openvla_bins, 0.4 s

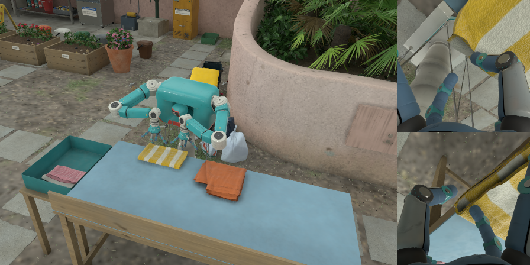R -320 60 2192, -8 89 44, -33 39 -86, 26, tips 0 -20 123, 92 0 112, 0 20 123, -97 0 108. L -106 101 2147, -8 87 48, -33 43 -84, 27, tips 0 20 123, 96 0 108, 0 -20 123, -94 0 110. Base. Camera 2095, 5 -84 -54

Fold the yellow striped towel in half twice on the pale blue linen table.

131 119 130 140 130 124 52 128 128 128 128 128 128 128 128 128 128 128 128 131 119 129 137 130 126 54 128 128 128 128 128 128 128 128 128 128 128 128 128 128 128
